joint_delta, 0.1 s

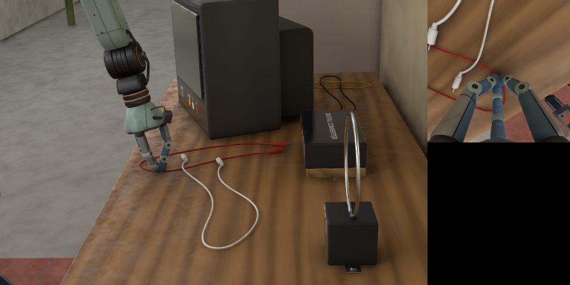R joints -30 32 122 -61 18 -112, 380 182 17, 22 -9 -97, -92 -34 -18, 0, tips 0 -7 150, 4 2 148, -7 1 147. Torso joints 252. Base. Camera 649 -1134 569, -10 93 -35, 99 8 -6

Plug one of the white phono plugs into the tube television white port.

R513499508483497507513t500519490i481489487m519492488 B500500500
